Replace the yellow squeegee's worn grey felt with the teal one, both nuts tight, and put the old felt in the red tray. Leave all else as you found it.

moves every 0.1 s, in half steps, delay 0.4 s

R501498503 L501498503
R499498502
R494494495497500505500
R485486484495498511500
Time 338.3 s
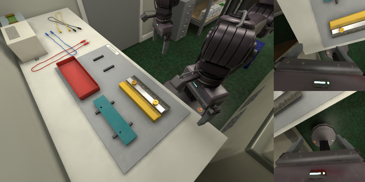C554 R530600401500600500469500595110e574552480 L543587305500600500469500595110e606551367

R473478474491496518500
R463470460487494523500
R458460449483492527500
R458450440478490532500
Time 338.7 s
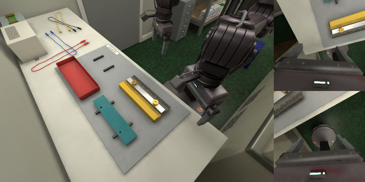C554 R528598399496600498468500595110e573552480 L542587305500600500469500595110e605551367

R461442433475486535500e437484503
R468438427473484534500e428478503
R479438428472480531500e425472504
R492440428471474528500e421466507
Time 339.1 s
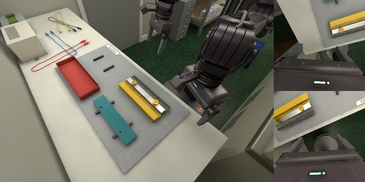C554 R519590388476596485462505592110e563550481 L542588305500600500469500595110e605551367

R506448436472470522500e419458508
R519462451475468515500e420450511
R526480468482468509500e421442513
R529498490490468502500e422436514
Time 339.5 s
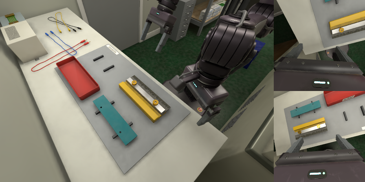C554 R514577371459582460446513583110e546544482 L542587305500600500469500595110e605551367

R528516516498468495500e426430516
R522530542508472488500e432424521
R510540567517480484500e440420520
R497546590525488481500e446416521
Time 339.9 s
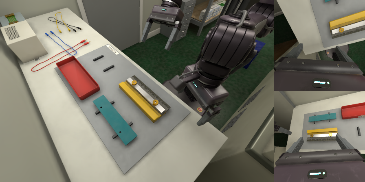C554 R519572363465572440427519565110e528531484 L542588305500600500469500595110e606551367

R486546609529496481500e456418523
R475538623534504481500e464418525
R469530631536510480500e471422524
R465520634536516480500e478426523
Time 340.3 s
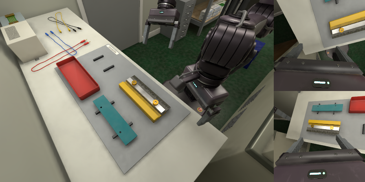C554 R521581376483582445419520555110e514514489 L542588305500600500469500595110e606551367

R465510630535520483500e484432519
R467500621533524487500e489438519
R472494611530524488500e493448514
R479490596525522490500e497458512
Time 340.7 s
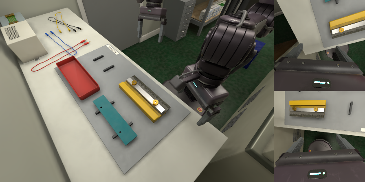C554 R514588404493595469426516566110e508497495 L542587305500600500469500595110e606551367

R483490578521520492500e498464510
R490490559516516494500e499476506
R495492539510510498500e500486504
R498494519504504500500e500492496
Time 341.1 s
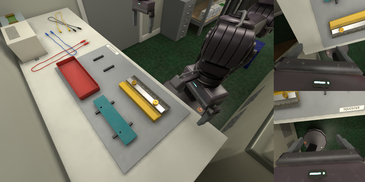C554 R506587428498600491440506580110e506485500 L542588305500600500469500595110e606551367

R501498507
R502500501500500500500
hold
R502498501
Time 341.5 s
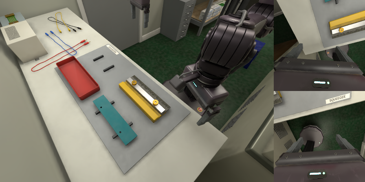C554 R504586437500600500447500585110e506481502 L542587305500600500469500595110e606550367

hold
hold
R503498504
R503496504
hold
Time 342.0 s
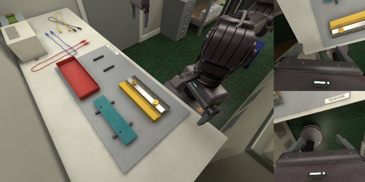C554 R504586437500600500448500585110e506481502 L542587305500600500469500595110e606550367

hold
R504500502
hold
L495498506499502502500
L476496517495510502500
L447492537491520505500
L420488557488530507500
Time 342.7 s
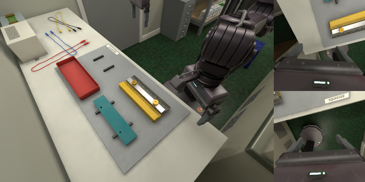C554 R505585437500600500448500585110e506481502 L542587305500600500469500595110e606550367

L399484578484540510500
L393480595482544514500
R501498503 L397478606484544515500
L410478606487540514500
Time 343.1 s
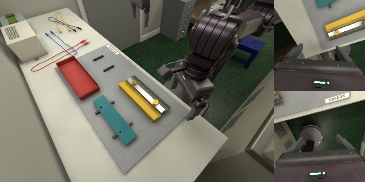C554 R505585437500600500447500585110e506481502 L531586312497600494483505598110e604550368

L432482592491534514500
L458486566495524511500
L479492534497512505500
hold
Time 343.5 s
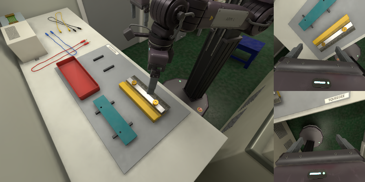C554 R504585437500600500447500585110e506481502 L508582334484598485514517597110e601550370

hold
hold
hold
hold
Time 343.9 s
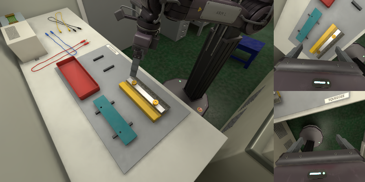C554 R504585437500600500447500585110e506481502 L501581343478596484524521595110e599550371

L504498502
L505496503
hold
hold
hold
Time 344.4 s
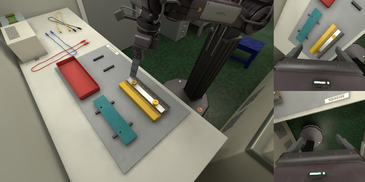C554 R504585437500600500447500585110e506481502 L501581343478596485524521595110e600550371

B501500503
B505501512
B511502526
B517504539
B523505551
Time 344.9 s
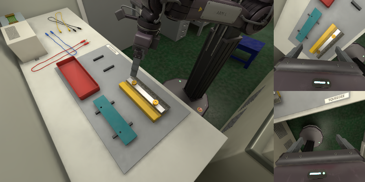C554 R504585437500600500447500585110e506481502 L502580343478596485524521595110e600550371

B527506560
B529507567
B530507571
L508496502499500502500 B530507571
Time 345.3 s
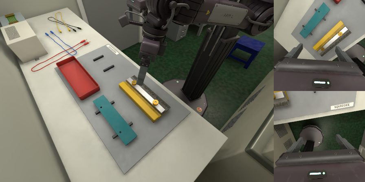C554 R500585421500600499438500579110e494481485 L508580328480596482513521597110e601550366

B529507568
B527507563
B523506555
B519504545
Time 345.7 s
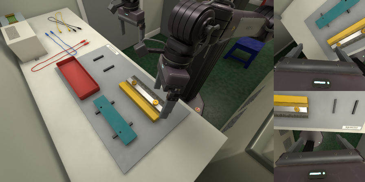C554 R495585389500600500423500563110e476481451 L523580299484596478492521597110e607550358

B514503532
B508502518
hold
hold
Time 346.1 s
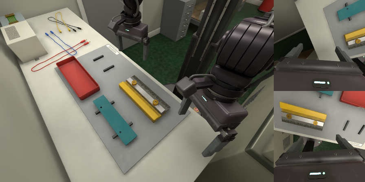C554 R497585363500600500413500549110e467481421 L540581279488596476475521595110e613550352

R500498504500500500500
hold
hold
hold
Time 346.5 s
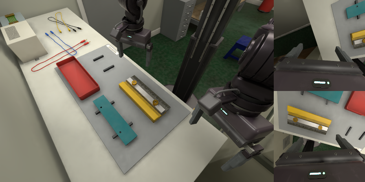C554 R498585358500600500411500546110e466481415 L544580276488596475472521594110e614550351

hold
hold
hold
hold
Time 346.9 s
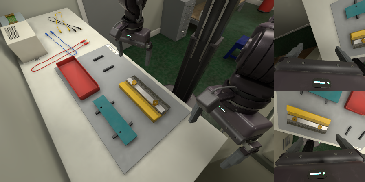C554 R498585358500600500411500546110e466481415 L544580276489596475472521594110e614550351

R502502501 L502500501
R502510501e502512496 L500510500e495510496
R502524501e501526498 L500524500e495526496
R501538503e501540498 L501538503e495538497
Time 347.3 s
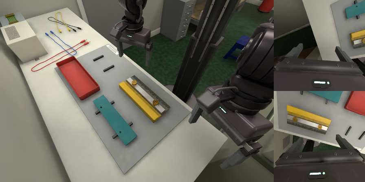C554 R498585359500600500411500546110e466481415 L544580276488596475472521594110e614550351

R501548503e502548496 L501546503e496540498
R501550503e502548496 L501550503e498540499
R502542501e502544496 L502544501e496540498
R502540501e502542496 L504540502e496540498
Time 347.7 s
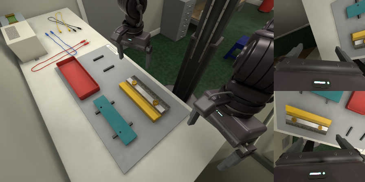C554 R498591358500600500411500546110e466486415 L544586276489596475472521594110e614555351

R502538501e501540498 L504536502e495540497
R501538503e501542498 L501538503e495540496
R501536503e501542498 L499538502e495540496
R501540503e501542498 L502538501e495540496
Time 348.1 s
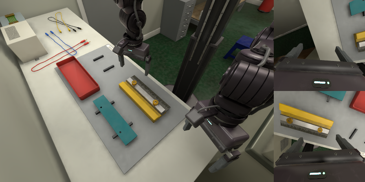C554 R498601358500600500411500546110e466496414 L544596276489596475472521594110e614564351

R502538501e501540498 L502536501e495540496
R502528501e500536500 L502528501e494538495
R502514501 L502514501e494524495
hold
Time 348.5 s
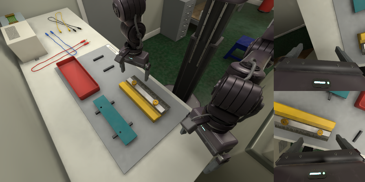C554 R498610358500600500411500546110e466505415 L544605276489596475472521594110e614574351

hold
hold
R501500503
R501500503500500500460
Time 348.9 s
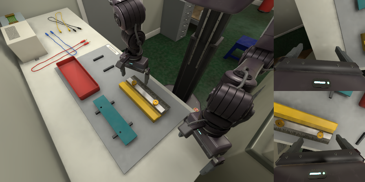C554 R498615358500600500411500546110e466510415 L544609276488596475472521594110e614579351

R499504502500500500460
R498512504500500500460
R497522505500500500460
R498530504500500500460
R501530503500500500460
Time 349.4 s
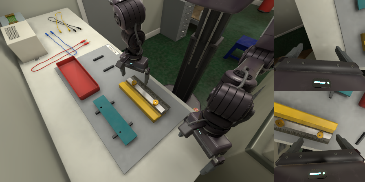C554 R498615358500600500411500546110e466510415 L544609276489596475472521594110e614579351

R501526503
R502518501
R502508501
R501502503
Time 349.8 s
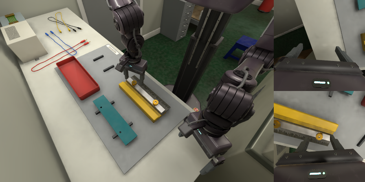C554 R497620359500600500411500546065e467514414 L544609276489596475472521594110e614579351

hold
hold
R502498501499500502464
hold
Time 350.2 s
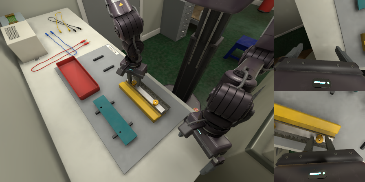C554 R498624359500600500411500546036e467515414 L544610276489596475472521594110e614579351

R502500501500500500500
hold
hold
hold
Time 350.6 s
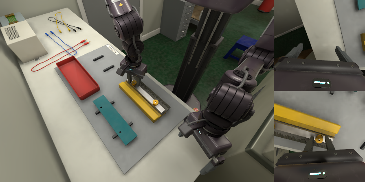C554 R498624359500600500411500546036e467515414 L544610276489596475472521594110e614579351

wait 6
R502502501500494500500
R502504501500484500500
R502504501500452500500e504488486
R502504501500418500500
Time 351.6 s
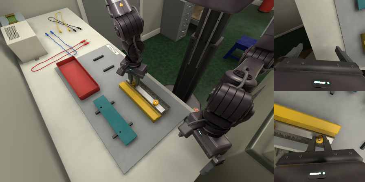C554 R498624359500600500411500546023e467515414 L544610276489596475472521594110e614579351

R502504501500400500500e508478477
R502504501500392500500e504482486
R502504501500390500500
R502504501500390500500e502504496 Le495502496
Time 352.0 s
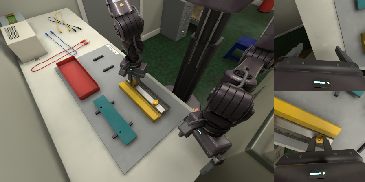C554 R498624359500600500402500521023e468512412 L544609276489596475472521594110e614579351

R502504501500388500500
R502504501500390500500e503504495 Le496496498
R502504501500390500500e502504496 Le496496498
R502504501500390500500e502504496 Le496498498
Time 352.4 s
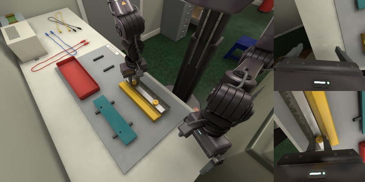C554 R497624359500600500417500444023e468509411 L544610276488596475472521594110e614580351

R502504501500388500500e502506496 Le498500499
R502504501500388500500e503504495 Le496500500
R502504501500390500500e502506496 Le497500501
R502504501500390500500e503504495
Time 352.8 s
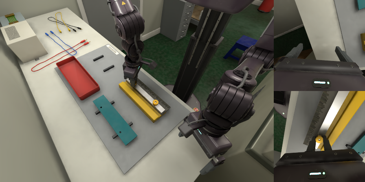C554 R497624359500600500486500401023e468509410 L544609276489596475472521594110e614579351

R502504501500390500500e502504496 Le498498495
R502504501500390500500e502506496
R501504503499390502500e503502495 Le497494496
R501504503499388502500e501506498 Le498492499
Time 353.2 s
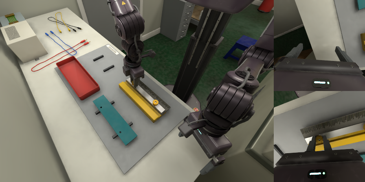C554 R497624359500600500564500423023e468509410 L544610276488596475472521594110e614580351

R501504503500388500500e502504496 Le496492498
R501504503500390500500e502506496 Le497500496
R501504503500390500500e501506498 Le496498494
R501504503500390500500e503502495
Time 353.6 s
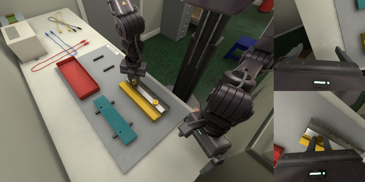C554 R498624359500600500600500497023e468509410 L544609276488596475472521594110e614579351

R501504503500390500500e502506496 Le496500500
R501504503500392500500
R501504503500390500500
R501504503500398500512
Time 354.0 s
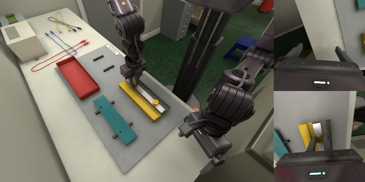C554 R498624359500600500569500573023e468509410 L544610276488596475472521594110e614579350

R501504503500436500500
hold
hold
R502500501499508502500
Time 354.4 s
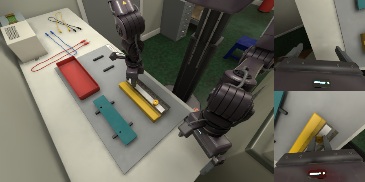C554 R498624359500600500493500600023e470505408 L544609276489596475472521594110e614579351

R502496501499548502500
R502494501500590500500
R499496502500608500500
R501498503500610500500
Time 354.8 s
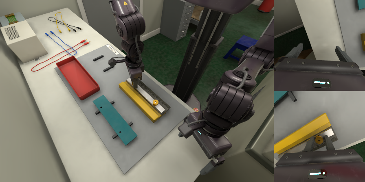C554 R498624359500600500476500597035e470505407 L544610276489596475472521594110e614579351

R501500503498612499500
R502500501498612499500
R502498501500612500500
R502498501502612501500
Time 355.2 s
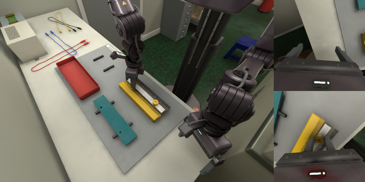C554 R497624359500600500541500591035e468511411 L544609276489596475472521594110e614579351

R501500503500610500500
R501500503499610502500e500520509
R502498501500612500500
R502498501500612500500
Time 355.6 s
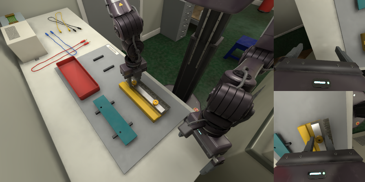C554 R498623359500600500596500529035e467518415 L544609276489596475472521594110e614579351

R502500501500612500500
R502500501500610500500
R501500503500610500500
R501498503500612500500e504518506
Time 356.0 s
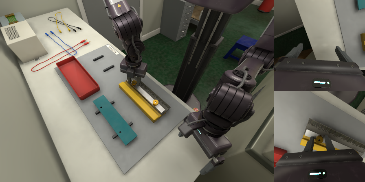C554 R498624359500600500584500446035e467523418 L544610276489596475472521594110e614579351

R501498503500612500500
R500498500500612500500e503502495
R502500501500612500500
R502498501500610500500e502502496
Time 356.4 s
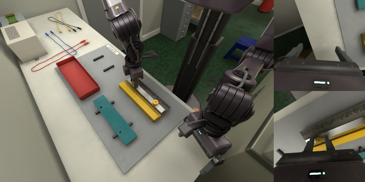C554 R498624359500600500515500401035e467528421 L544610276489596475472521594110e614579351

R503500504500612500500e500498496
R502498501500604500465
R501500503500564500500
R499498502500522500500
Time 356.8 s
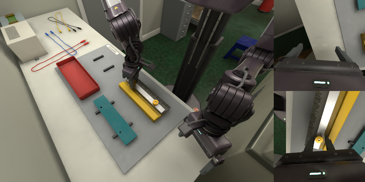C554 R498624359500600500435500424035e468529421 L544610276489596475472521594110e614579351

R502498501
hold
hold
R502498501500492500500
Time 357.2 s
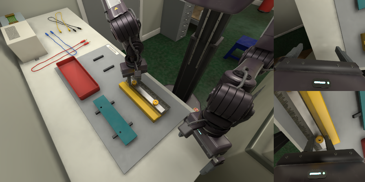C554 R497624359500600500403500475027e468531422 L544610276489596475472521594110e614579351

R502498501500452500500
R502498501500410500500
R502498501500392500500e499478484
R502498501500388500500
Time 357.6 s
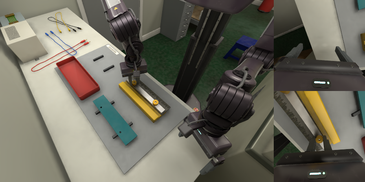C554 R497624359500600500404500473023e468530422 L544610276489596475472521594110e614579351

R504498502500388500500
R504498502500388500500e499474484
R504498502500388500500
R504498502500388500500
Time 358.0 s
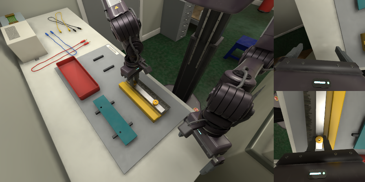C554 R497624359500600500449500414023e467526420 L544609276489596475472521594110e614579351

R504498502500388500500
R504498502499388502500e501474483
R504498502499388502500
R504498502500388500500
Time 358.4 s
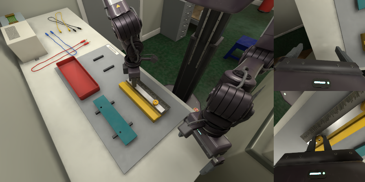C554 R497624359500600500532500405023e467521417 L544610276489596475472521594110e614579351

R502500501500388500500e505472480
R501498503500388500500
R501498503500388500500
R501498503500390500500
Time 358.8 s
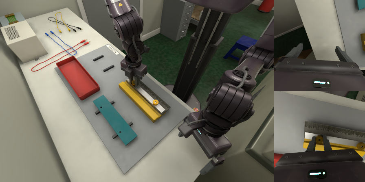C554 R497623359500600500593500462023e467515414 L544610276489596475472521594110e614579351

R501498503500390500500e504490491
R501498503500388500500e500504500 Le495502496
R501498503500388500500e501502498 Le495502496
R501498503500388500500e502500496 Le497500496
